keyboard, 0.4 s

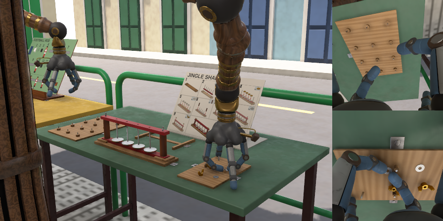R 193 520 1215, 0 100 1, -100 0 -4, 11, tips 0 -15 163, 131 0 168, 0 16 163, -135 0 166. L -494 339 1764, 0 100 0, -99 0 13, 55, tips 0 38 168, 146 0 157, 0 -37 168, -146 0 157. Base. Camera 520, 0 24 97, 100 2 0

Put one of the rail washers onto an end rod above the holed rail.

R> a1 r14 x11 index -7 0 5 ring 4 0 2
